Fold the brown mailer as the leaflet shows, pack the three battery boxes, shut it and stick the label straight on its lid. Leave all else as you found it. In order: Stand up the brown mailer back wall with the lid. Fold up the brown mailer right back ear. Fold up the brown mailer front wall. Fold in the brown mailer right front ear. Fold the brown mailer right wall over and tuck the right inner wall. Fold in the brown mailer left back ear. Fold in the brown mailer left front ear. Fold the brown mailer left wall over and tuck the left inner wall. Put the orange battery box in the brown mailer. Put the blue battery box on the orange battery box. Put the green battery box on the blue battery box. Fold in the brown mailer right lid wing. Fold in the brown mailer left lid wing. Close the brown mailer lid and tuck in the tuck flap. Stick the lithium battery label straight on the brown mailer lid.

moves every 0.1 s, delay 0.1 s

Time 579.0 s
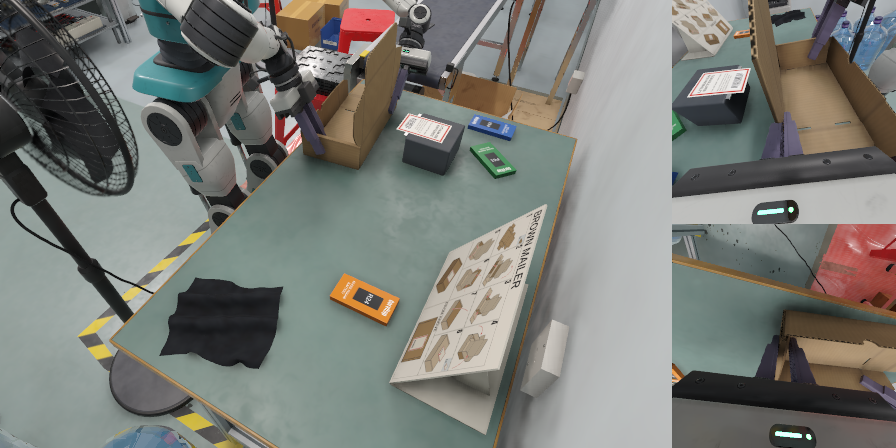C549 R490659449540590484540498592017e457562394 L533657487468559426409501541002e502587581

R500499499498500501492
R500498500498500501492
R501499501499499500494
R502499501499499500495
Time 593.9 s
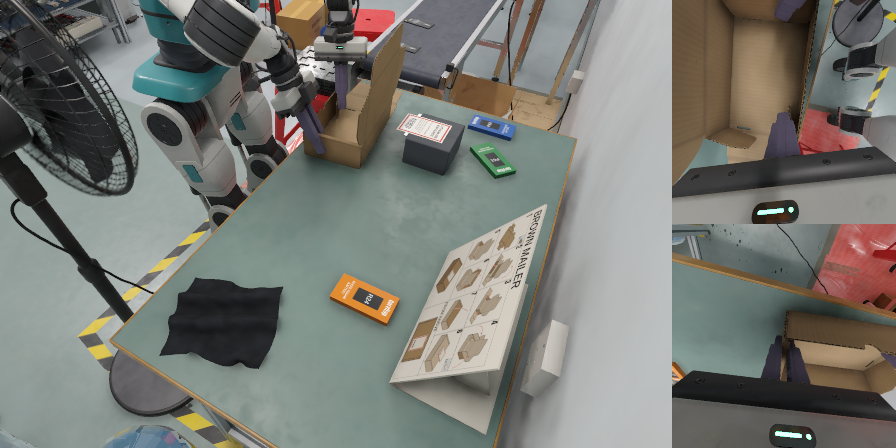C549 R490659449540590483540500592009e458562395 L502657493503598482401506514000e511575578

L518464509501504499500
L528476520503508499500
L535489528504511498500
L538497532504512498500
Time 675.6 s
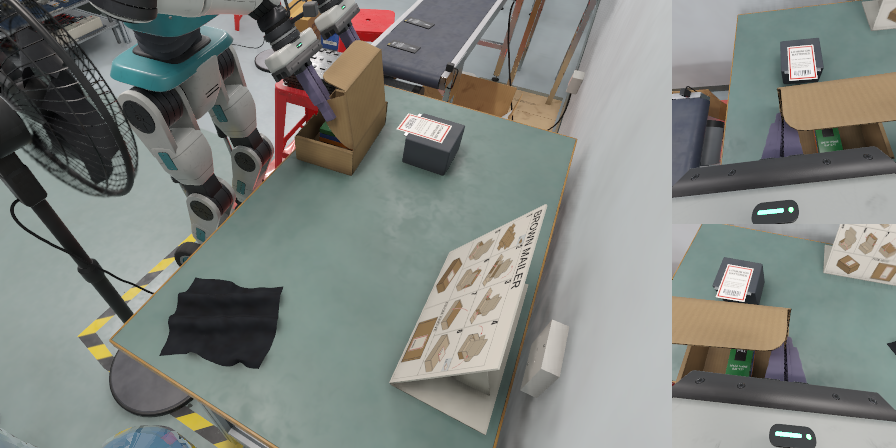C549 R496631442552580471449502414002e429551399 L518631487555580477463499407002e473607572

R490510504492500486500 L491510505492500485500
R491510505492500486500 L491511505492500485500
R492511504492501486500 L492512505492500485500
R493510504493500487500e507523514 L493512505493501486500
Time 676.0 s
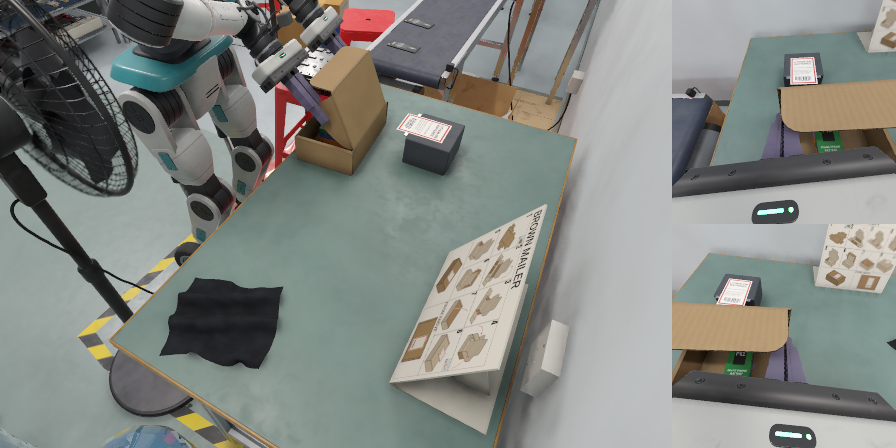C549 R492635444569562462449504414002e431563404 L514635489572562469463496407002e464611584

R495506501494497494500e503510507 L496508504498504491500
R498502499495494501500e495501496 L499504504502507496500
R498501497496492503500e487500489 L500502503505508498500
R498501497496492503500e485502488 L500502503505507498500
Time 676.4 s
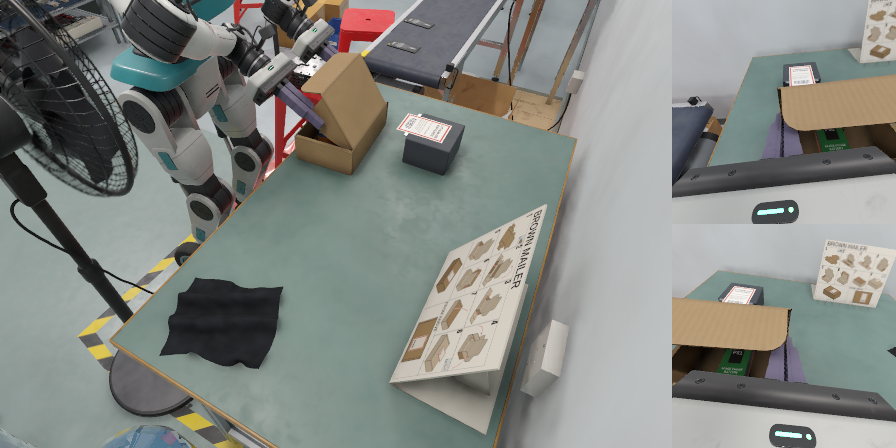C549 R490637444577552462455501411002e429566403 L513637490576552463456499410002e463609591

L500502503503505499500
L500502502
R500500500500500501500
hold
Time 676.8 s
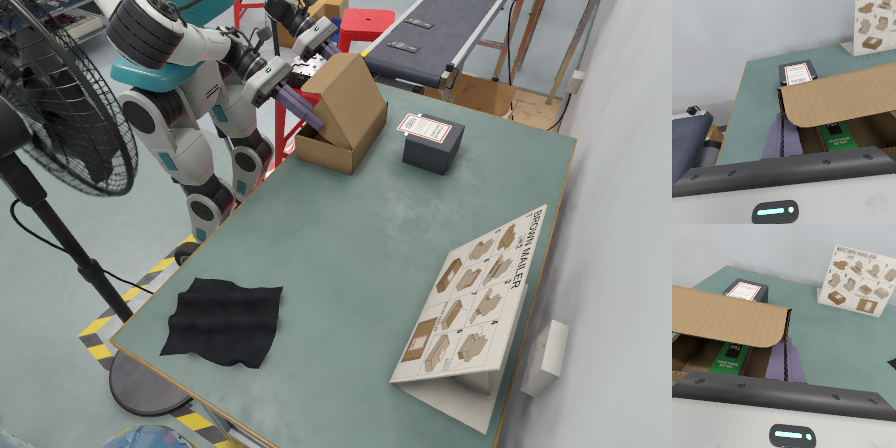C549 R490637443578552465460497408002e427566402 L514637491575552460451503413002e464608592

hold
R500500501e509491504
Re519481509
Re525475514
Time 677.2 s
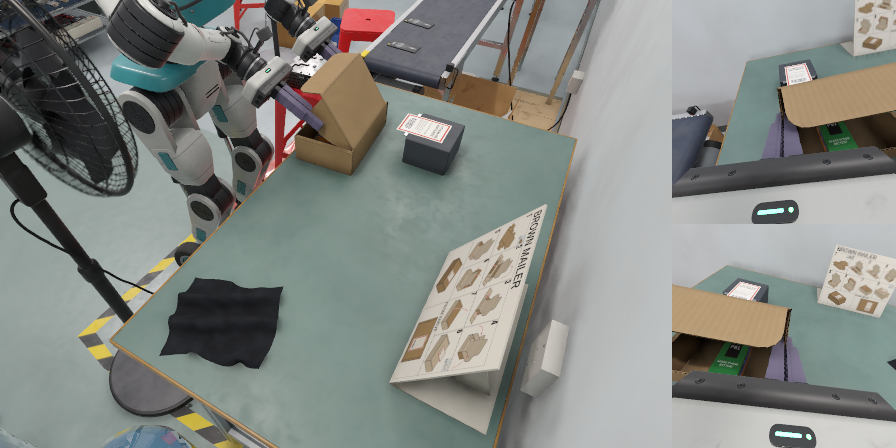C549 R490637443578552465461497408002e431563404 L513637491575552460452503413002e464608593

Re524475515
Re519479513
hold
hold
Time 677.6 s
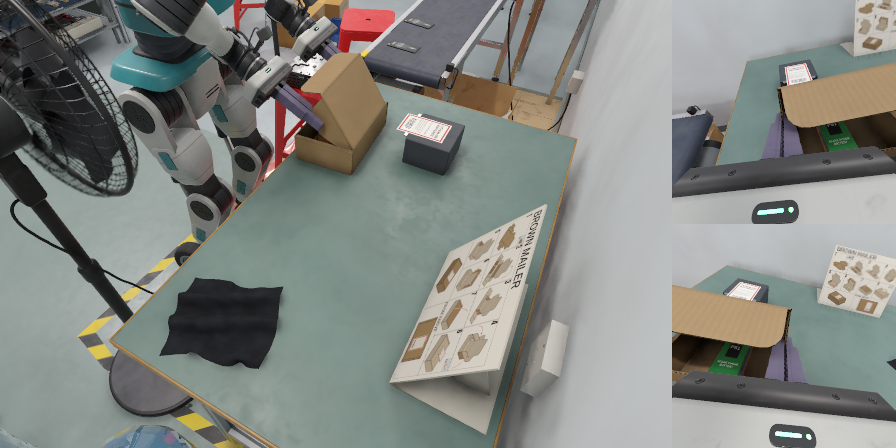C549 R490637443578552465461497408002e438555409 L513637491575552460452503413002e464608593

R500501500
hold
hold
L500502500500500500514
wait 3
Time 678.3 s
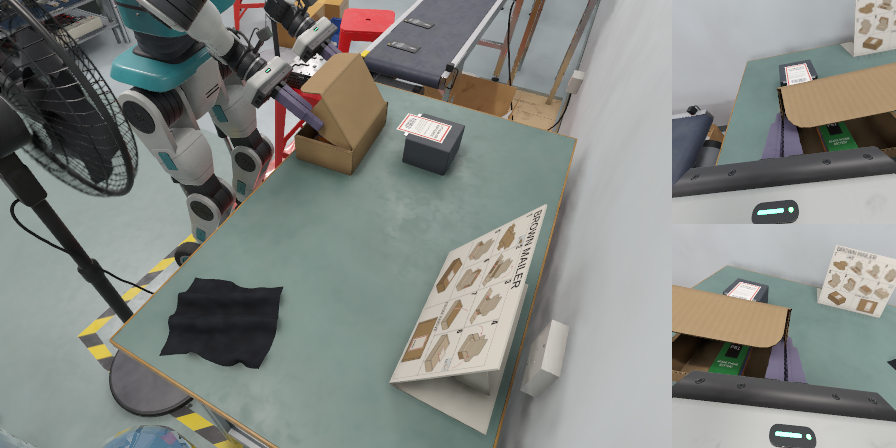C549 R490637443578552465461497408002e438555409 L513637491575552460452503412006e464608592

hold
hold
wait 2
L495500503
L484502510500500501500e495499509
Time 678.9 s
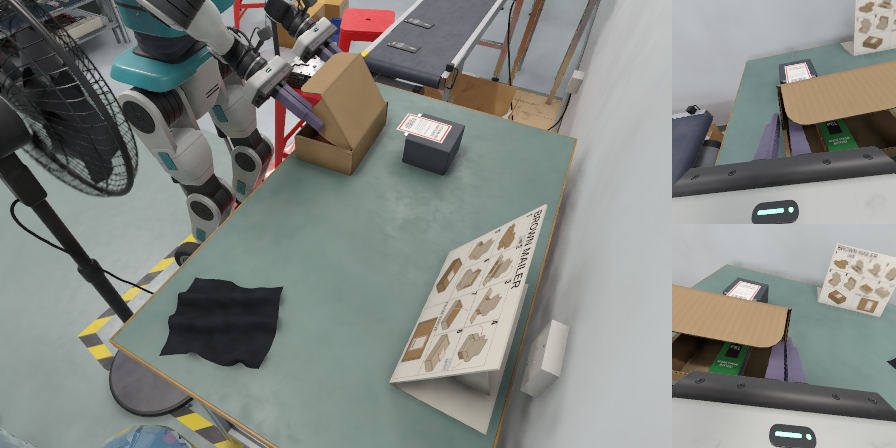C549 R490637443578553465461497408002e438555408 L513637491575552460452503413016e464609593

L475504515e491500513
L472504516501499501500e487501513
L483501519501500501500e492496518
L506493528502502501500e507482530
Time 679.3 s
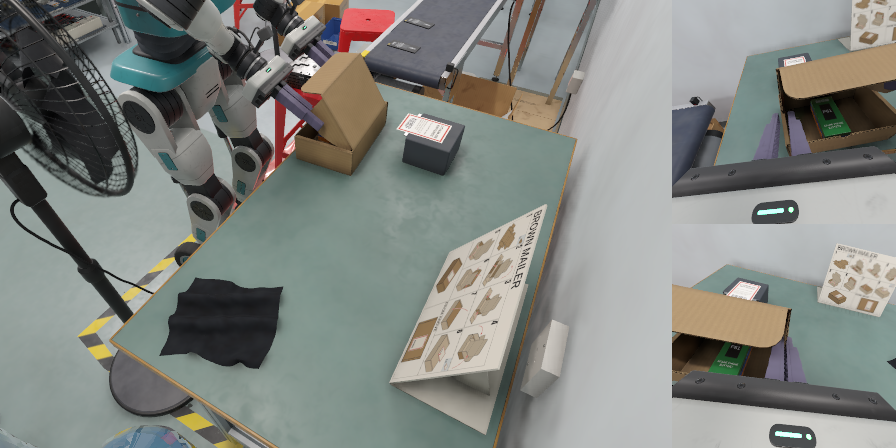C549 R490637443578553465461497408002e438554408 L503639497574554461452503412016e460608599

L519488528505506502507
L518485515508511503500
L511485502510514503512
L508485497511514503500
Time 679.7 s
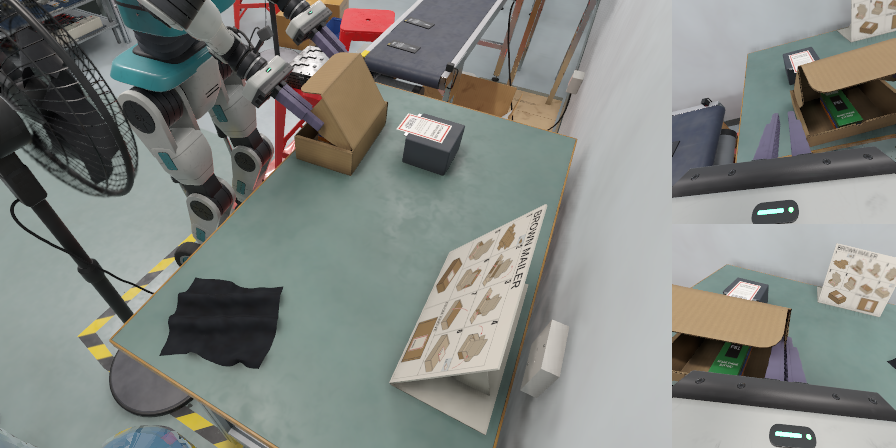C549 R490637443578553465461497408002e438555408 L509633506568560457442509419016e469596610

L507486496511514503518
L507487496511515503500
L507487496512515504505
L506487497512514504500
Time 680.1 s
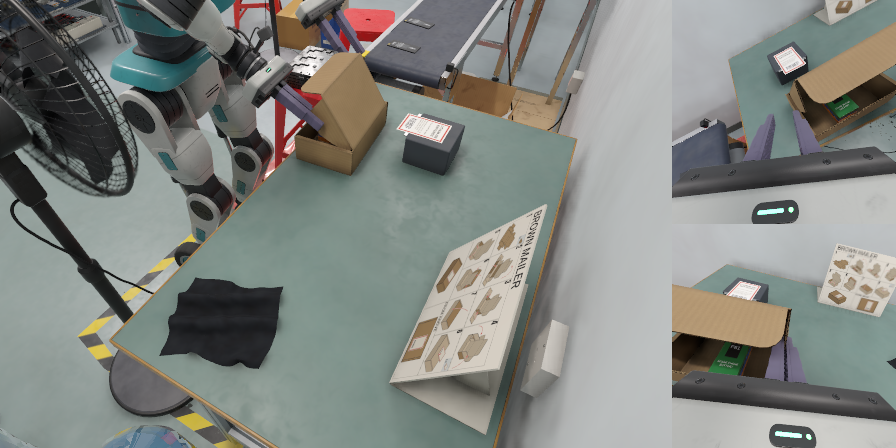C549 R490637443578552465461497408002e438555408 L512627504555570455425518436039e479587609

L506486497511514503505
L506486497511515503500
L506487497511515504505
L505487496511515504500
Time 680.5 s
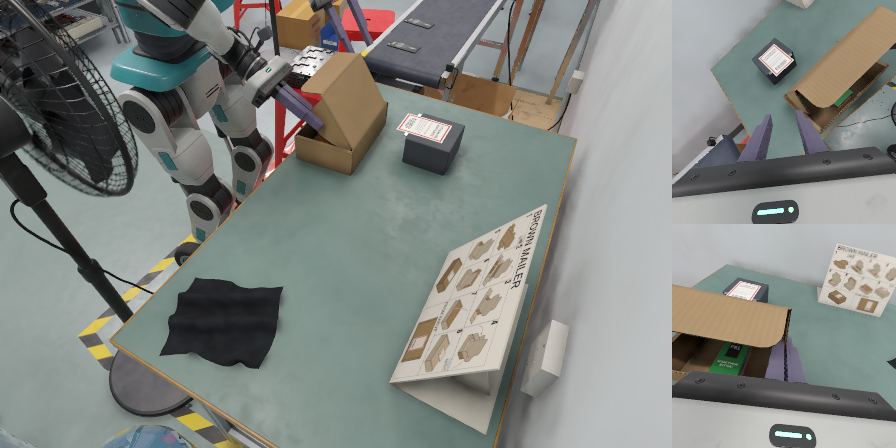C549 R490637443578552465461497408002e438555408 L515621503542580457412523458049e488579605

L504488495511514503504
L502489493511514503500
L499491490511515504500
L495493486512515504500
